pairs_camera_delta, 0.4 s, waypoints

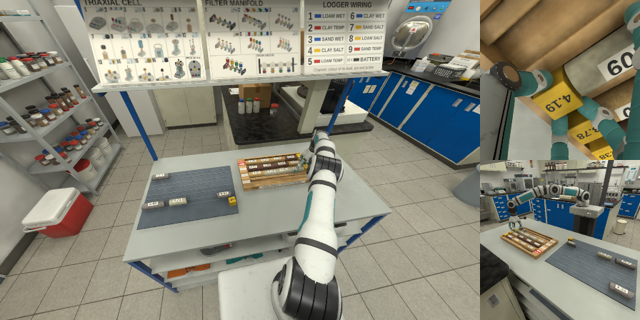R 446 43 1076, -1 70 71, -16 -71 69, 36, tips 0 -25 147, 89 -29 145, 15 21 146, -16 21 146, -95 -31 143. Base. Camera 1664, 0 -73 -68

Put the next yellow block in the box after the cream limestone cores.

position x=+0 y=+0 z=+0 rotation rx=+0.1 ry=+0.0 rz=+0.0 grip=-1 thumb thumb_x=+0 thumb_y=-1 thumb_z=+0 index index_x=+0 index_y=+0 index_z=+0 middle middle_x=+0 middle_y=+1 middle_z=+0 ring ring_x=-1 ring_y=+0 ring_z=+0 little little_x=-1 little_y=+0 little_z=+0 | base forward=+0 left=+0 turn_left=+0.0
